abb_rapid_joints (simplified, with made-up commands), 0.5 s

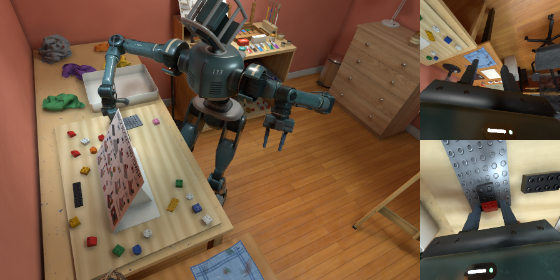R joints 93 84 -113 113 -98 71 -119, 355 -407 42, 0 0 -100, 50 87 0, 43. L joints 109 107 -77 139 -90 95 -136, 305 413 283, 45 11 -88, -25 97 0, 50. Torso joints 381. Base. Camera 1100 492 1037, -65 -29 -71, -47 88 7
T_ROB_R: MoveAbsJ [92.6,83.6,-113.3,113.1,-98.0,71.0,-119.4], v10, fine, tool0;
T_ROB_R: g_MoveTo 42.6;
T_ROB_L: MoveAbsJ [109.3,107.3,-77.3,138.7,-90.1,95.0,-135.8], v10, fine, tool0;
T_ROB_L: g_MoveTo 49.9;
Set_torso [381.4];
Set_base [0.0,0.0,0.0];

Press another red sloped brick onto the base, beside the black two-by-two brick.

T_ROB_R: MoveAbsJ [94.9,83.4,-107.8,107.6,-93.0,77.1,-99.4], v150, fine, tool0;
T_ROB_R: g_MoveTo 49.6;
